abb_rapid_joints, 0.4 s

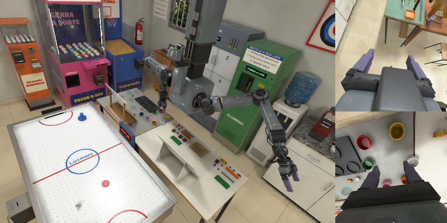R joints 12 94 -124 137 29 -39 63, -38 -369 103, 0 0 -100, -9 100 0, 66. L joints 54 145 -86 95 -44 -11 148, -49 892 454, -10 70 -71, 99 14 0, 94. Torso joints 546. Base. Camera 968 933 1322, -52 -61 -60, -82 56 13
T_ROB_R: MoveAbsJ [11.9,94.5,-124.3,137.2,29.2,-38.7,62.7], vmax, fine, tool0;
T_ROB_R: g_MoveTo 66.0;
T_ROB_L: MoveAbsJ [54.2,145.2,-86.3,95.3,-43.8,-10.8,147.9], vmax, fine, tool0;
T_ROB_L: g_MoveTo 94.0;
Set_torso [545.9];
Set_base [0.0,0.0,0.0];

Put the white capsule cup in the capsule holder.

T_ROB_R: MoveAbsJ [11.2,78.0,-122.6,137.5,37.4,-54.2,59.7], vmax, fine, tool0;
